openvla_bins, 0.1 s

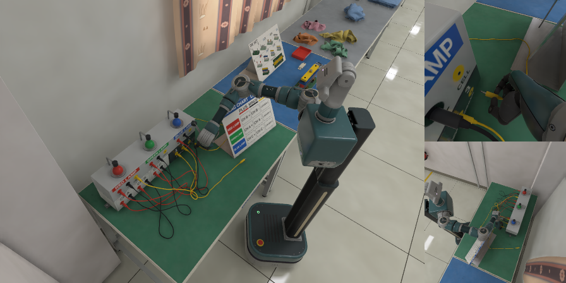R -83 31 1567, -54 51 67, 59 -34 73, 1, tips 19 35 106, 19 56 107, 6 46 62, -10 43 56, -22 42 51. Base. Camera 1249, 5 -65 -76

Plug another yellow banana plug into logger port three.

127 128 128 128 128 129 1 128 127 129 127 129 129 128 128 128 128 128 128 128 128 128 128 128 128
